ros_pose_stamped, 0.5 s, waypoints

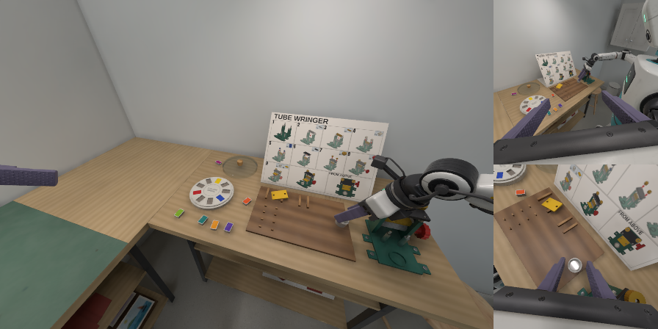R 516 -267 60, 37 24 -90, 56 -83 0, 52. L 261 300 341, 44 -82 -38, -80 -54 25, 128. Base. Camera 157 9 488, 81 9 -58, 11 -99 0
right_pose: {position: {x: 0.5163, y: -0.2668, z: 0.0603}, orientation: {x: -0.932, y: -0.283, z: -0.215, w: 0.064}}
right_gripper: {position: 0.0524}
left_pose: {position: {x: 0.2607, y: 0.2995, z: 0.3414}, orientation: {x: 0.763, y: -0.326, z: 0.435, w: 0.350}}
left_gripper: {position: 0.1280}
base: {forward: 0.0000, left: 0.0000, turn_left: 0.000}

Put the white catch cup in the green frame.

right_pose: {position: {x: 0.5195, y: -0.2649, z: 0.0410}, orientation: {x: -0.932, y: -0.283, z: -0.215, w: 0.064}}
left_pose: {position: {x: 0.2606, y: 0.2994, z: 0.3414}, orientation: {x: 0.763, y: -0.326, z: 0.435, w: 0.350}}
base: {forward: 0.0000, left: -0.0001, turn_left: -0.001}
